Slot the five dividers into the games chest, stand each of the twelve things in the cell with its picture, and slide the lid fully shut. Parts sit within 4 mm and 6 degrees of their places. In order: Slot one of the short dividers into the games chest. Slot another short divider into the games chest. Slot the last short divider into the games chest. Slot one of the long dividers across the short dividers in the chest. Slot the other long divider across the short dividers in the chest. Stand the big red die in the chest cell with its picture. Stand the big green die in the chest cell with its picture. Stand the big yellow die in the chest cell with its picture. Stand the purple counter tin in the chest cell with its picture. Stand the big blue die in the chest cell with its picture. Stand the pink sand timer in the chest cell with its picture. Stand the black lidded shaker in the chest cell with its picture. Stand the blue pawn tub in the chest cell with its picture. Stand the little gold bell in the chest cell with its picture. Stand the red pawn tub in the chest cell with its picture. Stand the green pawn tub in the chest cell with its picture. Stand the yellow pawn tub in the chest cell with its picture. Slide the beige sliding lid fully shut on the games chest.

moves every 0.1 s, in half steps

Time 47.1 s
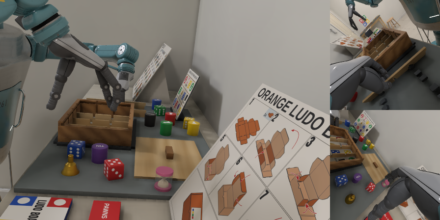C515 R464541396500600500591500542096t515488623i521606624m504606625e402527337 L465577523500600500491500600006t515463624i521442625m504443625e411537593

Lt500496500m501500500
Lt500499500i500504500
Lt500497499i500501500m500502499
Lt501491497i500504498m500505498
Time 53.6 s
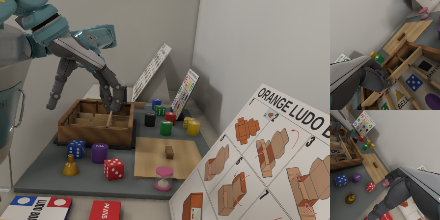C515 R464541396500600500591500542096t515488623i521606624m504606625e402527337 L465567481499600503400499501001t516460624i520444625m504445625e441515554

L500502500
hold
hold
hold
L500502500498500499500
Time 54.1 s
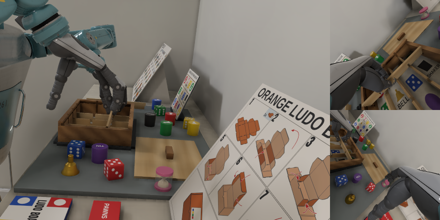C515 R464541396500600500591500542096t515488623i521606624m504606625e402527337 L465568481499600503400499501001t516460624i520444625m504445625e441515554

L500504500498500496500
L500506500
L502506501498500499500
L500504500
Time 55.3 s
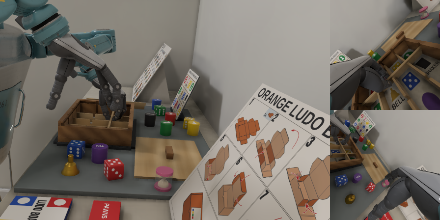C515 R464541396500600500591500542096t515488623i521606624m504606625e402527337 L465575482502600497400502501001t516460624i520444625m504445625e441519556

L502512501
L500506500
hold
L500502500499500502500
hold
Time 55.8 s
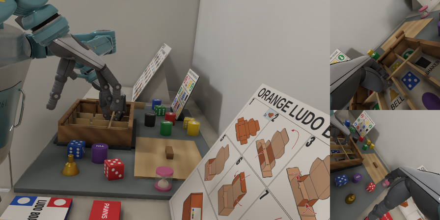C515 R464541396500600500591500542096t515488623i521606624m504606625e402527337 L465575482502600497400502501001t516460624i520444625m504445625e441520557

hold
Lt502489496i500507497m500504498
L500500500t501496499i500502499m500501499
Lt500501500i500499500m500499500
Li500499500m500499500
Lt500502500i500498500m500498500
Lt500502500i500498500m500498500
Lt500503500i500497500m500497500
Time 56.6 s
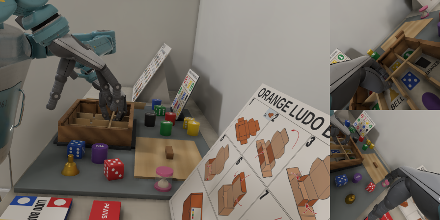C515 R464541396500600500591500542096t515488623i521606624m504606625e402527337 L465575482501600496400501501007t516463624i521441625m503442625e441520557

L500496500t500503500i500498500m500497500
L498478499t500503500i500499500
L500458503500502500500m501498500
L500442523500514500500t499501500
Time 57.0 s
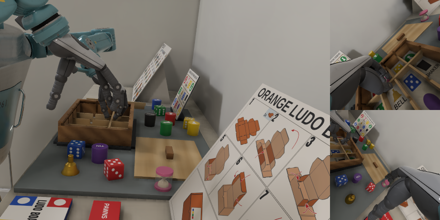C515 R464541396500600500591500542096t515488623i521606624m504606625e402527337 L465570482501600496400501503012t516466624i521439625m504439625e440518557

L500438548501528498500t499501500
L497448577502546501500
L495466596502558501500e409508627
L495482606502564501500
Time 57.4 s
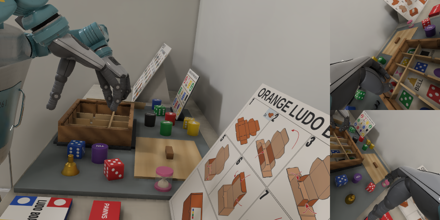C515 R464541396500600500591500542096t515488623i521606624m504606625e402527337 L464560499500600497407501536013t515467624i521439625m504439625e428516578

L495490606503564500500
L498496606503564500500
L498498606503564500500
L497502607503566500500
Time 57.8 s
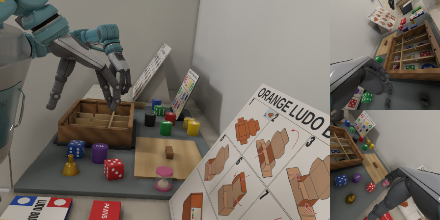C515 R464541396500600500591500542096t515488623i521606624m504606625e402527336 L463559521499600499432500573013t515467624i521439625m504439625e407523595

L496506604503566500500
L496510602501564498500
L497516597501562498500
L496528589503556500500
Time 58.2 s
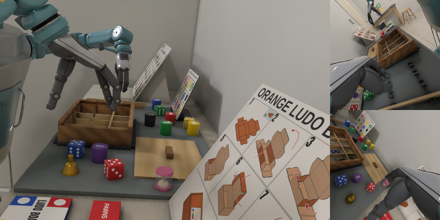C515 R464541396500600500591500542096t515488623i521606624m504606625e402527336 L462562542500600499470501596013t515467624i521439625m504439625e398528600

L496542576503548500500e496508502
L497550552503534500500
L499552527503518500500
L500546510
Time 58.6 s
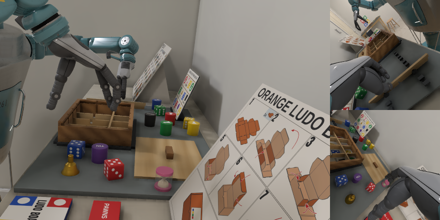C515 R464541396500600500591500542096t515488623i521606624m504606625e402527337 L462572551500600500490500600013t515467624i521439625m504439625e397530600

L500536503500502500500
L500526500
L500518500
L500510500
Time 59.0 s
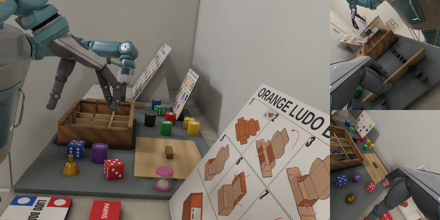C515 R464541396500600500591500542096t515488623i521606624m504606625e402527337 L462577552500600500491500600013t515467624i521439625m504439625e397532600

hold
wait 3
Lt500495500i501504500m500504500
hold
Lt500495500i500504500m500504500
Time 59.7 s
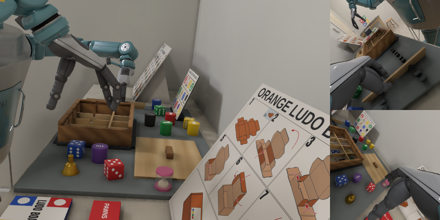C515 R464541396500600500591500542096t515488623i521606624m504606625e402527337 L462577552500600500491500600007t515464624i521442625m504442625e397532600

Lt500495500i500505500m500504500
Lm500504500
Lt500498499i500502499m500501500
Lt501491496i499505497m500502498
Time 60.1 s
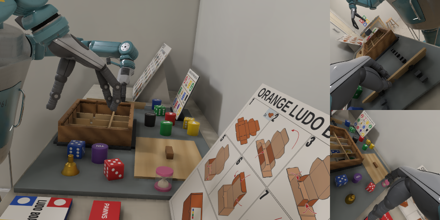C515 R464541396500600500591500542096t515488623i521606624m504606625e402527337 L462577552500600500491500600003t515462625i522444626m504444626e397532600

Lt502485494i499508496m500503497
L500500500t502484494i499510496m500504497
Lt502486495m500505498
hold
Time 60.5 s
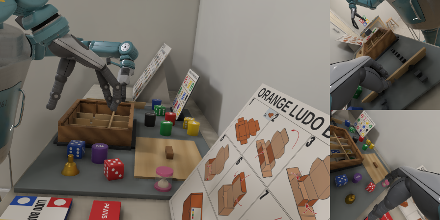C515 R464541396500600500591500542096t515488623i521606624m504606625e402527337 L462577552500600500491500600001t515460624i521444625m504444625e397532600

hold
hold
Lt503487495
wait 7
L500478500
L500454497
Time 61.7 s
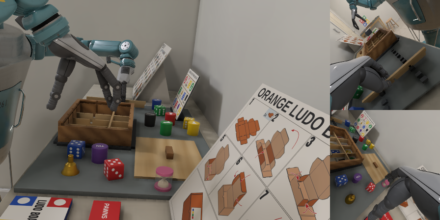C515 R464541396500600500591500542096t515488623i521606624m504606625e402527337 L462574552500600500491500600001t516460624i521444625m504444625e397532600

L499436492501494498500
L497430478501486498500
L491434447500468500500
L485446416500450500500
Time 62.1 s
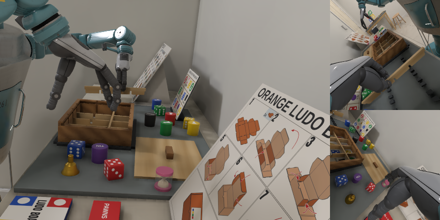C515 R464541396500600500591500542096t515488623i521606624m504606625e402527337 L461561544500600501475499597001t516460624i521444625m504444625e397529600

L481464398501438498500e498472499
L481478393501434498500
L480488390500434497500
L480492390500434497500
